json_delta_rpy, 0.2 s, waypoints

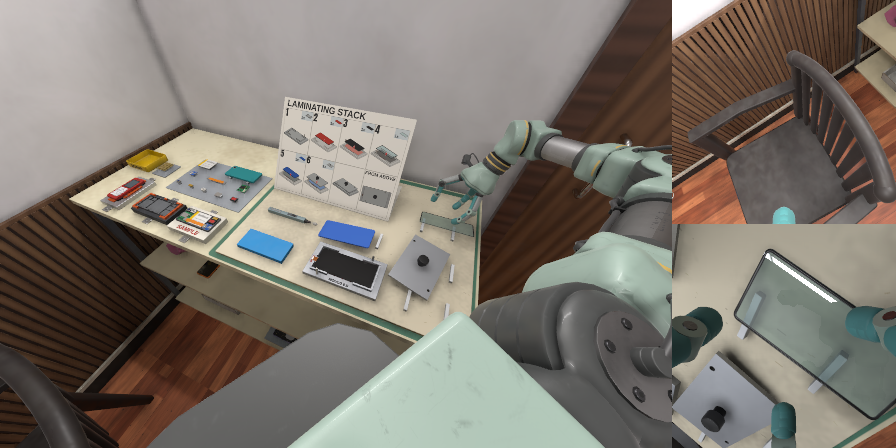R 352 -618 77, 22 37 -91, -81 -44 -37, 83, tips 0 -50 147, 43 25 147, -43 24 147. L 353 488 336, 79 20 -58, 35 -92 16, 142, tips 0 82 147, 71 -41 147, -71 -41 147. Base. Head -33 47. Camera 90 -46 578, 57 -38 -73, -55 -83 0

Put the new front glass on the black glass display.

{"right": {"position": {"x": 0.8, "y": 0.2, "z": -25.9}, "rotation": {"roll": 0.0, "pitch": 0.7, "yaw": -0.5}, "grip": 0.58, "thumb": {"thumb_x": 0.0, "thumb_y": 0.2, "thumb_z": 0.0}, "index": {"index_x": -0.2, "index_y": -0.2, "index_z": 0.0}, "middle": {"middle_x": -0.6, "middle_y": 0.4, "middle_z": -0.4}}, "left": {"position": {"x": 0.2, "y": 0.0, "z": -0.1}}}
